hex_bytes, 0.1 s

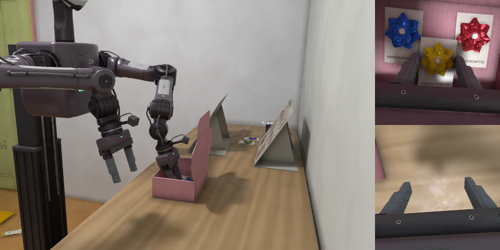R -179 352 876, 29 95 -10, -34 0 -94, 85. L -33 481 1117, 33 94 -9, -26 0 -97, 57. Base. Camera 503, 0 23 97, 100 -2 0

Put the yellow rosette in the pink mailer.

8008008008008008003AF8037FC7FA8008008007FC800800800
